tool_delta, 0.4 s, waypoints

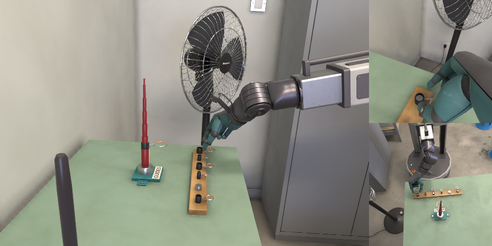R 75 351 865, -51 86 1, 2 0 100, 12, tips 15 26 122, 15 70 123, 6 36 87, -8 32 78, -18 32 70. Camera 404, 1 32 95, 100 -3 0

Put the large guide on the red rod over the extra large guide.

R499498516499500502495t500505500i500496500m500500499r500499499l501501500
